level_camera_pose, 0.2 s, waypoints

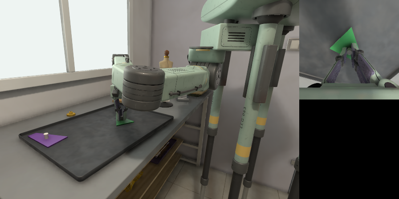R -121 290 729, 0 100 0, -99 0 17, 12. Base. Camera 319, 1 27 96, 100 -2 0
R470573432500600500401500517012 B500500500

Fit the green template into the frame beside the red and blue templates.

R470571432500600500401500517000
